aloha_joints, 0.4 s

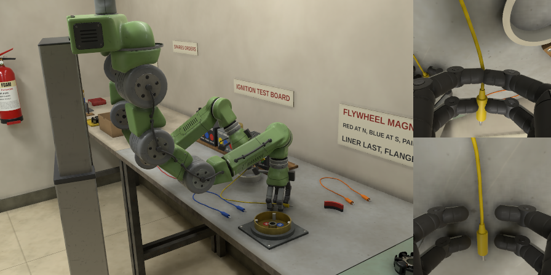R joints -10 5 29 74 128 138 89, 515 -124 -3, 0 0 -100, 66 75 0, 26, tips 18 -21 130, 18 21 130, -18 21 130, -18 -21 130. L joints -13 -2 13 116 152 117 30, 513 45 89, 45 -31 -84, 61 79 4, 0, tips 17 6 130, 18 -4 130, -18 -10 129, -18 10 129. Torso joints 669. Base. Camera -82 -1319 673, 27 91 -30, 95 -30 -5
[-0.231, -0.034, 0.222, 2.018, 2.657, 2.044, 0.517, 0.00, 0.017, 0.006, 0.130, 0.018, -0.004, 0.130, -0.018, -0.010, 0.129, -0.018, 0.010, 0.129, -0.166, 0.084, 0.513, 1.289, 2.227, 2.410, 1.547, 0.20, 0.018, -0.021, 0.130, 0.018, 0.021, 0.130, -0.018, 0.021, 0.130, -0.018, -0.021, 0.130, 0.669, 0.000, 0.000, 0.000]

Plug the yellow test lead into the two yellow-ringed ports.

[-0.231, -0.033, 0.222, 2.018, 2.656, 2.045, 0.517, 0.00, 0.019, -0.019, 0.107, 0.018, 0.030, 0.092, -0.018, 0.024, 0.096, -0.018, -0.024, 0.096, -0.167, 0.086, 0.508, 1.289, 2.233, 2.403, 1.552, 0.13, 0.018, -0.016, 0.130, 0.018, 0.016, 0.130, -0.018, 0.016, 0.130, -0.018, -0.016, 0.130, 0.669, 0.000, 0.000, 0.000]
